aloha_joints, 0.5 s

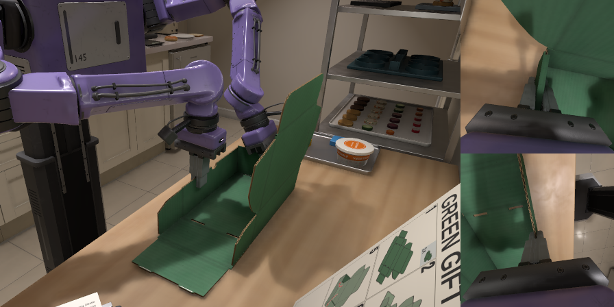R joints 74 31 96 95 45 108 118, 485 -78 64, -4 2 -100, -100 -3 4, 3. L joints 111 16 40 95 59 48 81, 588 105 31, 49 2 -87, 5 -100 0, 14. Torso joints 817. Base. Camera 868 -621 443, -45 79 -43, 86 51 4
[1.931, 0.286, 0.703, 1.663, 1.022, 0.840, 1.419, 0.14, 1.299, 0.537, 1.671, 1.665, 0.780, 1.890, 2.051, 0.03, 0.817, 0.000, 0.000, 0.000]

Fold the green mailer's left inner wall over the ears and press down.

[1.905, 0.273, 0.692, 1.648, 0.970, 0.830, 1.462, 0.11, 1.292, 0.524, 1.665, 1.640, 0.787, 1.886, 2.037, 0.00, 0.816, 0.000, 0.000, 0.000]
